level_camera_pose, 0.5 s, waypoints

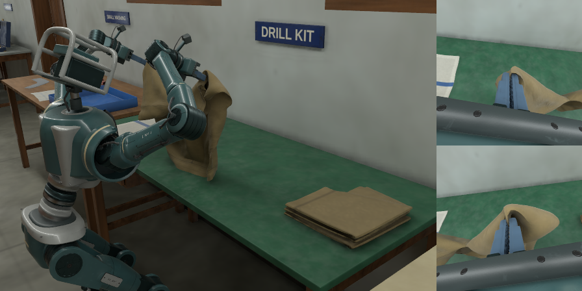R -70 307 1490, 59 51 62, 73 0 -69, 4. L -316 303 1817, 77 51 39, 45 1 -90, 3. Base. Camera 1519, -1 35 94, 100 4 0
R482577622559551562573500431004 L421576704577551539545501410003 B500500500

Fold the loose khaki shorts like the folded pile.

R482577623559550563573500432002 L421576704577551539545500411000 B499500500
